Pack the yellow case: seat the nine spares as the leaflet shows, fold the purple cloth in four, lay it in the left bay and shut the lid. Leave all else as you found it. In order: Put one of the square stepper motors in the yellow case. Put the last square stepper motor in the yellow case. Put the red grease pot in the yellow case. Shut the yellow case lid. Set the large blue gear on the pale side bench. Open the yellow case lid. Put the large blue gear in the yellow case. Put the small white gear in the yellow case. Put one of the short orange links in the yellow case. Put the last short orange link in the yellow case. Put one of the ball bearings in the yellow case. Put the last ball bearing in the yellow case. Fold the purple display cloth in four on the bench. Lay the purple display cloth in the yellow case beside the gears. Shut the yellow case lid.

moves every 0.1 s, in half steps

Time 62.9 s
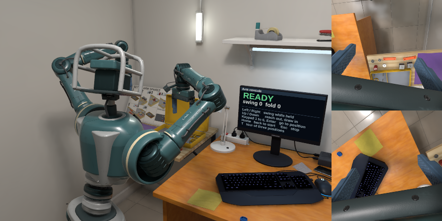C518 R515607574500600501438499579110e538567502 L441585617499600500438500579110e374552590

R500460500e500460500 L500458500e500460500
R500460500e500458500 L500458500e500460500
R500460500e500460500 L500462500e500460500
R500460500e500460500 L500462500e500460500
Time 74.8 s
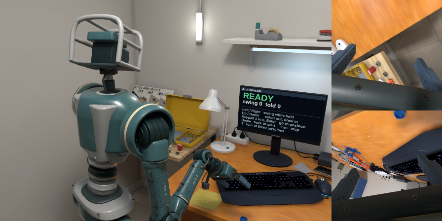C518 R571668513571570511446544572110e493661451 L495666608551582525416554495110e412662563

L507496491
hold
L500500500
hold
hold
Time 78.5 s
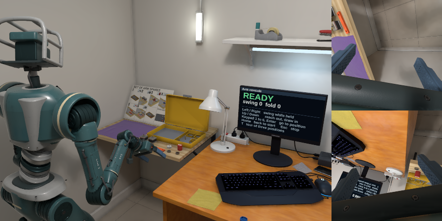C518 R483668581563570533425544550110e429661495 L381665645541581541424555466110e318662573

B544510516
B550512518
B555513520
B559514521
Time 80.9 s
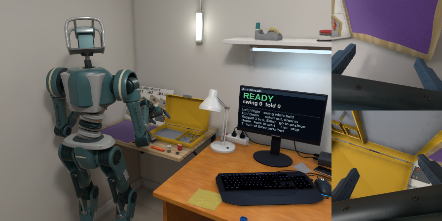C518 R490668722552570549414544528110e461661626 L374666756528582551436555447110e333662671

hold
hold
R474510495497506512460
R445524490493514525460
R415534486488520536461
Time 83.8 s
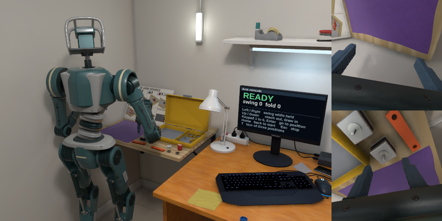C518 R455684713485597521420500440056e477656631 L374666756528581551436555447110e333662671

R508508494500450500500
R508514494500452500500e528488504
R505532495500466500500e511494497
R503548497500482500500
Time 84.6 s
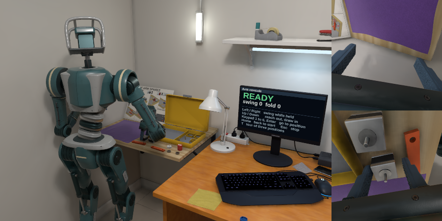C518 R457696711478597514447500415056e482653630 L374666756528582551436555447110e333662671

hold
hold
R496504507
R494508515500502500500
hold
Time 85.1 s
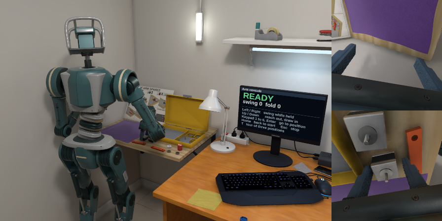C518 R456696713478597514447500415056e481654632 L374666756528582551436555447110e333662671

hold
R500500500
hold
R500500500500500500474
hold
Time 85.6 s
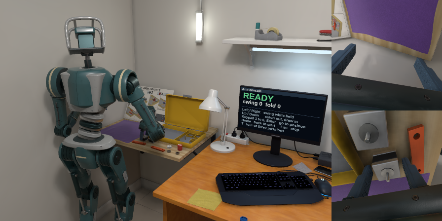C518 R456697713478597514446500416052e481654632 L374666756528582551436555447110e333662671

hold
hold
hold
hold
R500496500
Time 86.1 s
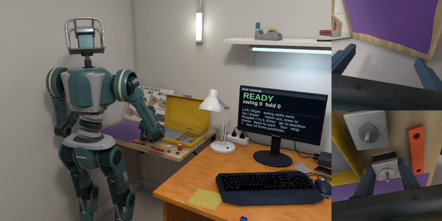C518 R456697713478597514446500416042e481654632 L374666756528581551436555447110e333662671

R500472500
R502444501500502500500
R518430503500510500500
R540428507500522500500
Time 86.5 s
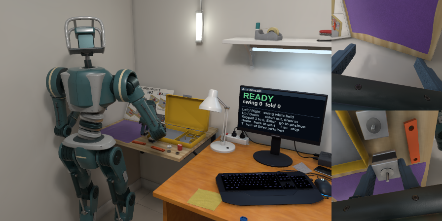C518 R459685713479597515442500419042e483653634 L374666756528581551436555447110e333662671

R571452514500542500500e510496503
R600482520500558500500e504498495
R613498520500564500500e504498495
R615500518500566500500
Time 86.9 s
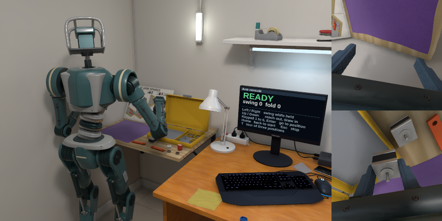C518 R480681717487597522413500451042e485652634 L374666756528581551436555447110e333662671

R615498518500566500500
R617498521501566498500
R617498519501566498500
R615498518501568498500
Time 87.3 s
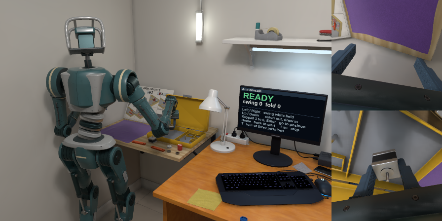C518 R506681721499597525400499500042e487651637 L374665756528581551436555447110e333662671

R616498516501568498500
R616498516502566499500
R614504516502562499500
R604514513501554498500
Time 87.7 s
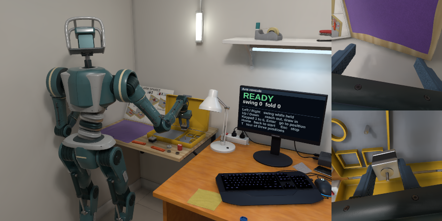C518 R531682724511597523411499546042e490648646 L374665756528581551436555447110e333662671

R574532511501534498500
R542542506501516498500
R518530503
hold
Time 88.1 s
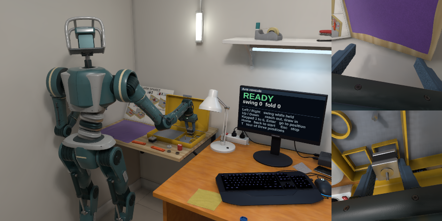C518 R539689725514597522418500557042e491646651 L374666756528582551436555447110e333662671

hold
hold
R498508501
R497516503500498500500
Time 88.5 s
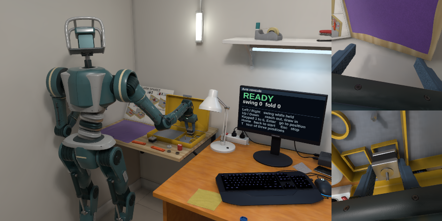C518 R538690726514597521417500556042e490646651 L374666756528582551436555447110e333662671

R497518503
R499516502
R500520500
R500520500
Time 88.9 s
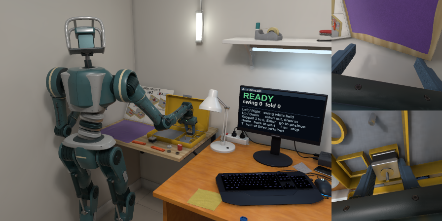C518 R538695726514597522417500556042e490646651 L374666756528582551436555447110e333662671

R498512499
R498504499
hold
hold
R500502500500500500510
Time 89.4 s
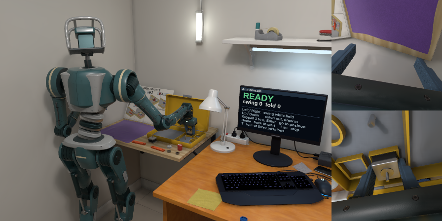C518 R538696726515597522417500556042e489646651 L374665756528581551436555447110e333662671

R500502500500500500508
hold
hold
R500486500
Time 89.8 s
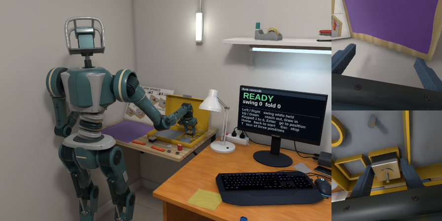C518 R538696726515597522417500556050e489646651 L374666756528582551436555447110e333662671

R500460500
R483442493
R452442484
R420460475499502502500
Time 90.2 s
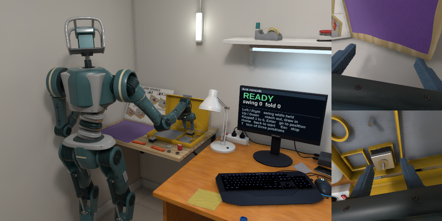C518 R534685725515596522417500556050e489647649 L374666756528582551436555447110e333662671

R395484468499504502500
R384502463e440542454
R380506462500504500500
R380504462
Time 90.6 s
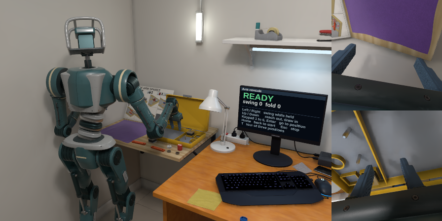C518 R510683717515596522418500558050e478656639 L374666756528582551436555447110e333662671

R380504462499504502500
R380506462499504502500
R381506464499504502500
R395504468499504502500
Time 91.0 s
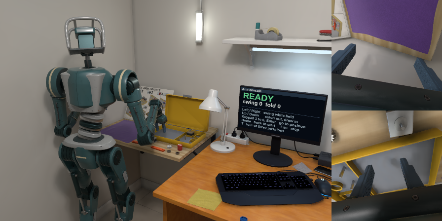C518 R484684709516596521420500560050e464660629 L374665756528581551436555447110e333662671

R416502474
R447502483
R479502492
R496500499
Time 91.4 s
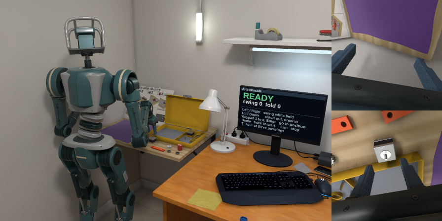C518 R472684705516596521421500561050e457661624 L374665756528581551436555447110e333662671

hold
hold
R500520500500502500507
R502540501500504500500
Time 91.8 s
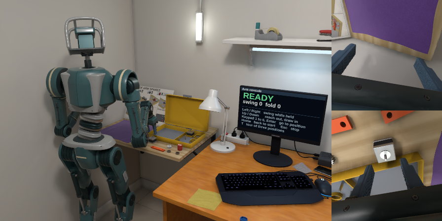C518 R472686705516597521421500562052e457661624 L374666756528581551436555447110e333662671

R500548500
R499546502500502500500
R500536500
R500524500
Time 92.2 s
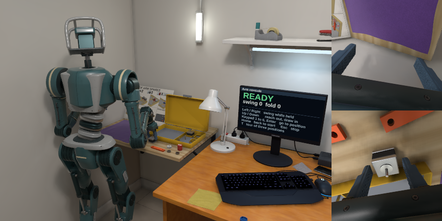C518 R472695705516597520422500563057e455661621 L374666756528582551436555447110e333662671

R500512500
R500504500
hold
hold
R500500500500500500474
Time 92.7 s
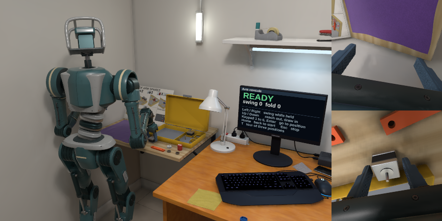C518 R472697705516597520422500563057e455661621 L374666756528581551436555447110e333662671

hold
hold
hold
hold
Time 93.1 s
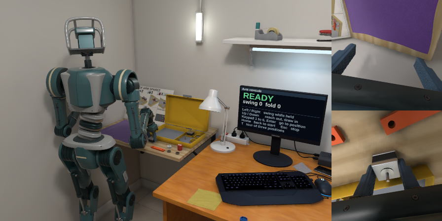C518 R472697705516597520422500563042e455661621 L374666756528581551436555447110e333662671

hold
R500486500
R500458500
R510434501
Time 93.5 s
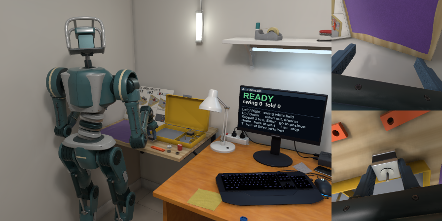C518 R472691705516597520422500563042e455661622 L374666756528582551436555447110e333662671

R526424503
R554440509500498500500
R585470514500496500500
R605492518498496499500
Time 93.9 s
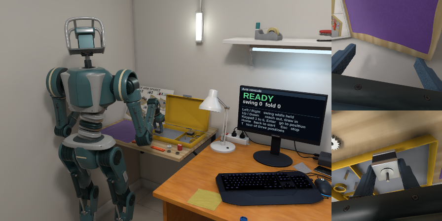C518 R486681707515597520421499561042e463660629 L374666756528581551436555447110e333662671

R612496517501496498500
R610496517
R610498517501498498500
R612498517501496498500
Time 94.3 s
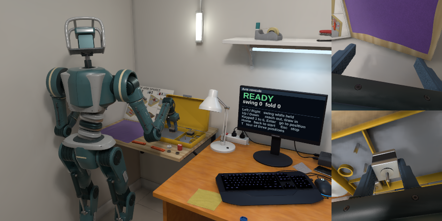C518 R510681711515597521420500559042e475657634 L374665756528581551436555447110e333662671

R612498517501496498500
R610498517501496498500
R610496517
R610500517500498500500
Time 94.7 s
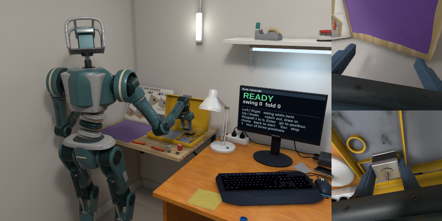C518 R535681715514597521418499557042e488650641 L374665756528581551436555447110e333662671

R606508516500496500500
R586522512
R556540508
R528538504
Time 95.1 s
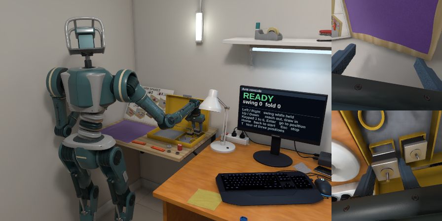C518 R551688717513597522417499556042e495643648 L374666756528582551436555447110e333662671

R510518503
R500504500499500498500
R498500499
hold
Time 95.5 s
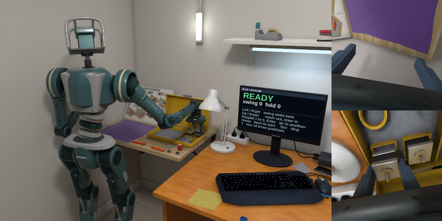C518 R551689717514597521417500556042e495643648 L374666756528582551436555447110e333662671

hold
R499508502
R499516502
R499518502
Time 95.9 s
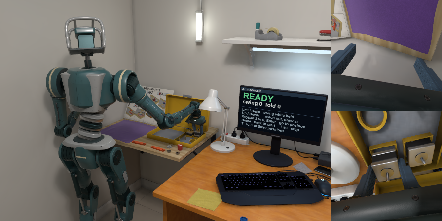C518 R551692718514597521417500556042e495643649 L374666756528582551436555447110e333662671

R500516500
R500518500
R500520500
R500514500
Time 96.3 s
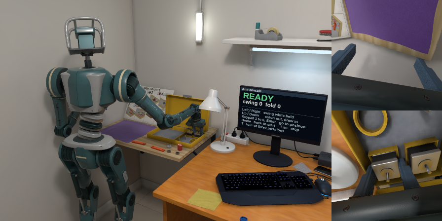C518 R551696718514597521417500556042e494643649 L374666756528582551436555447110e333662671

hold
hold
R500502500500500500510
R500502500500500500508
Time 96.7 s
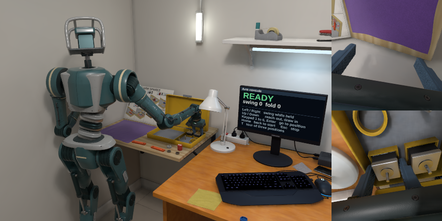C518 R551696718514597522417500556049e494643649 L374666756528581551436555447110e333662671

hold
hold
R501488498
R501466498
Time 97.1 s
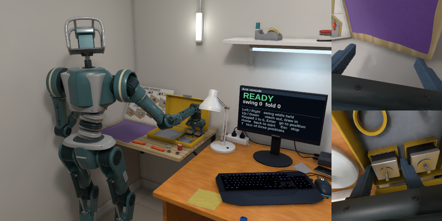C518 R551694718514597521417500556049e494643649 L374666756528582551436555447110e333662671

R493448490498490499500
R479440473494474498500
R463456456492456500500
R452484443490442499500
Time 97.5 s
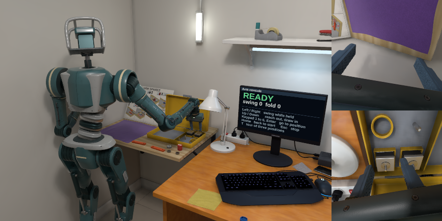C518 R546683710510597521406503534050e497643642 L374666756528581551436555447110e333662671

R446502435486434498500
R443506432486432498500
R443506430488432499500
R445506430487432501500
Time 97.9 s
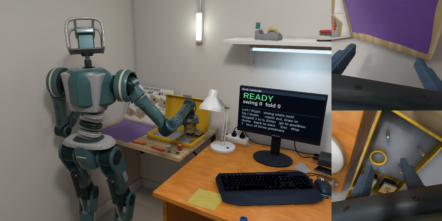C518 R534684695504599515401506484050e497643624 L374666756528581551436555447110e333662671

R445506430485432500500
R446506428486432498500
R446506428488432499500e496476432
R446506428488432499500e495474436
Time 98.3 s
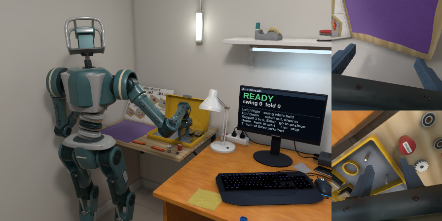C518 R522685680500600506423504437050e497638608 L374665756528581551436555447110e333662671

R453506439488442499500e497472445
R466504453490456499500
R479502471494472500500
hold
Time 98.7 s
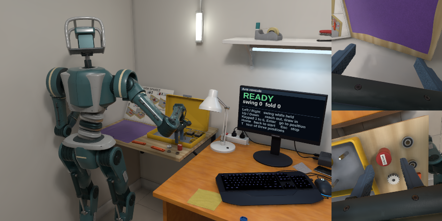C518 R516685671500600500444500417050e497632599 L374665756528581551436555447110e333662671

hold
R500500500
hold
R501510502
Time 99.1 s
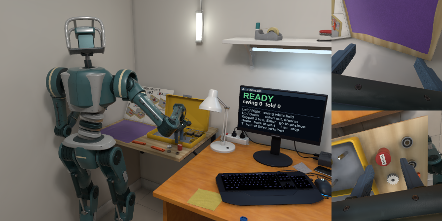C518 R516686671500600500444500417050e497632599 L374666756528581551436555447110e333662671

R507526506
R508538509
R505542505
R502538501
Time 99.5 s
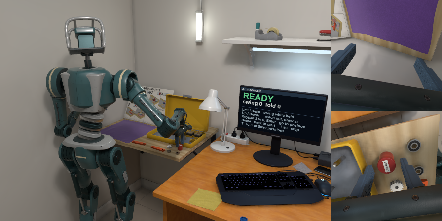C518 R517694672500600500444500417050e496634601 L374666756528582551436555447110e333662671

R500528500
R500516500
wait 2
R500500500
hold
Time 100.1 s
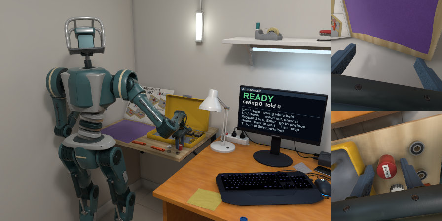C518 R517697672500600500444500417050e496635601 L374666756528581551436555447110e333662671

R500500500500500500472
hold
hold
hold
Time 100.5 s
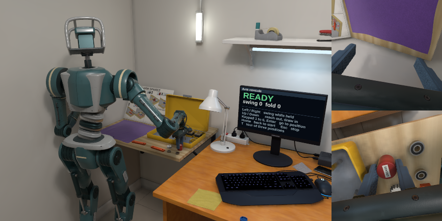C518 R517697672500600500444500417032e496635601 L374666756528581551436555447110e333662671

hold
hold
R500488500
R500464500
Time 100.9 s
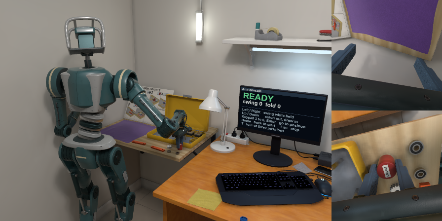C518 R517695672500600500444500417032e496635601 L374666756528582551436555447110e333662671

R503442503
R509428513e520486510
R526438532
R549466555
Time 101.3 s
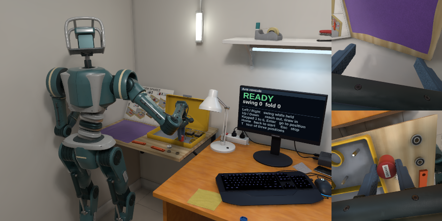C518 R521682677500600500444500417032e500632604 L374665756528581551436555447110e333662671

R563488572
R567496579
R565504577
R563516572
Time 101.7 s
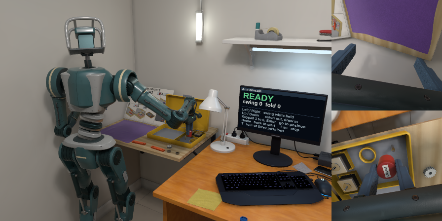C518 R535682694499600500444499417032e508630622 L374665756528581551436555447110e333662671

R549530560
R531540538
R513538518
R504520507501500498500
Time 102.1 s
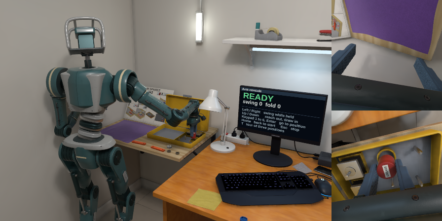C518 R541689701499600500444500417032e508632634 L374665756528581551436555447110e333662671

hold
hold
hold
hold
R501508498
